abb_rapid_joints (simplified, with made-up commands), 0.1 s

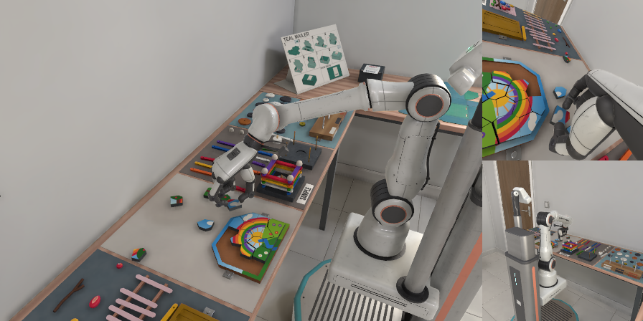R joints -14 -7 117 23 53 -69, 498 234 44, -4 8 -100, 63 77 3, 19, tips 25 38 155, 24 93 157, 9 64 89, -15 61 79, -31 59 72. Torso joints 255. Camera 87 960 787, 38 -73 -57, -89 -46 -1
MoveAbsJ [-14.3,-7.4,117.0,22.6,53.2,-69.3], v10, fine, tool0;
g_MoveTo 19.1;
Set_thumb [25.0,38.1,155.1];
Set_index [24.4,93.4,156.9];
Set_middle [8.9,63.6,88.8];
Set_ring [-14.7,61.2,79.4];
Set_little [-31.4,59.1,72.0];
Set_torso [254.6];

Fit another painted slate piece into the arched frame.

MoveAbsJ [-18.0,-10.1,119.9,18.7,43.8,-51.9], v200, fine, tool0;
g_MoveTo 4.3;
Set_thumb [25.8,49.9,150.9];
Set_index [25.5,82.4,152.6];
Set_middle [8.8,63.6,88.6];
Set_ring [-15.1,61.7,79.0];
Set_little [-30.7,59.0,72.0];
